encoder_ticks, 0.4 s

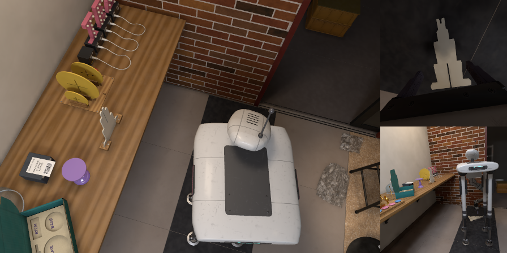R joints 88 50 -137 94 -146 60 115, 521 -95 122, 2 -4 -100, -96 -28 -1, 104. Torso joints 325. Base. Camera -368 279 2317, 43 -3 -90, 3 -100 5
3048,2612,492,3116,389,2729,3353,104,325,0,0,2048

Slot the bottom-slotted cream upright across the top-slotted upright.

3010,2591,484,3032,427,2665,3372,104,326,0,0,2048
